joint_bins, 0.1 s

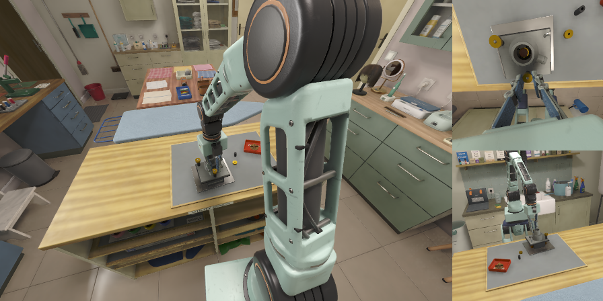R joints -6 18 9 116 -3 47 -1, 438 105 121, 0 1 -100, 32 -95 -1, 23. Torso joints 369. Base. Camera 1 122 649, 71 -11 -69, -16 -99 0

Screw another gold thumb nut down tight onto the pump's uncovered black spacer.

128 128 128 128 128 128 128 62 128 128 128 128
